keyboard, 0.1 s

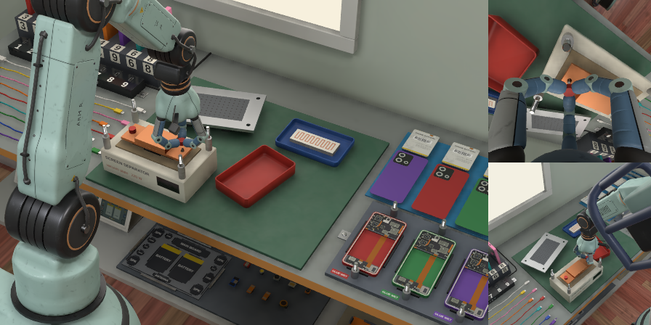R -152 1108 1314, 0 100 1, -86 0 51, 11, tips 0 -14 131, 11 6 131, -12 6 131. Base. Camera 1222, -1 66 75, 100 2 0

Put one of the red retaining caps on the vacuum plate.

> r5 x10 thumb 0 -2 2 index 3 2 3 middle -2 2 3
